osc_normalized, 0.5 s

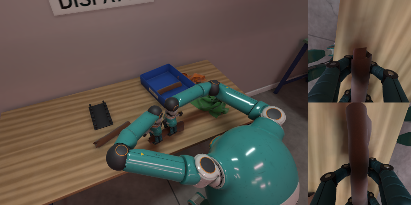R 403 130 57, 0 -1 -100, -100 -1 0, 11, tips 0 -18 146, 12 11 148, -12 10 147. L 402 231 56, -1 0 -100, 100 2 -1, 8, tips 0 16 146, 12 -8 146, -12 -10 147. Base. Camera -77 572 977, 57 -40 -72, -56 -83 1

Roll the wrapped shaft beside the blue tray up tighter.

[0.009, 0.002, -0.034, 0.000, 0.000, 0.000, 1.00, 0.000, 0.000, 0.000, 0.000, 0.000, 0.000, 0.000, 0.000, 0.000, 0.009, 0.002, -0.035, 0.000, 0.000, 0.000, 0.93, 0.000, 0.000, 0.000, 0.000, 0.000, 0.000, 0.000, 0.000, 0.000, 0.000, 0.002, 0.000]
